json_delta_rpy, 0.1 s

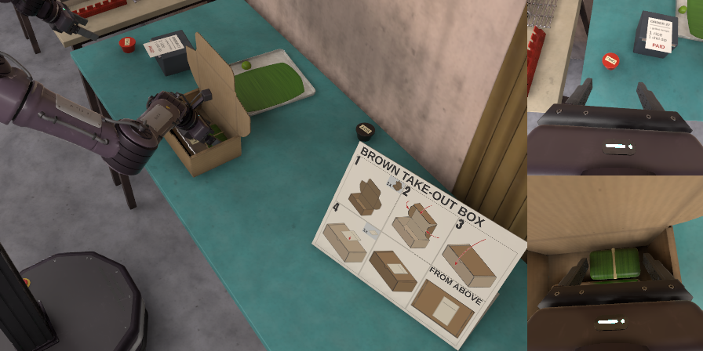R 589 -100 39, 59 -2 -81, -3 -100 0, 102. L 450 433 137, 69 -2 -72, -3 -100 0, 82. Base. Camera 56 -1154 1254, 36 54 -77, 83 -55 0

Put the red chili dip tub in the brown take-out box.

{"right": {"position": {"x": -2.4, "y": -0.1, "z": 15.3}}, "left": {"position": {"x": 19.8, "y": 4.6, "z": -8.3}, "rotation": {"roll": -0.1, "pitch": 3.4, "yaw": 0.0}}}
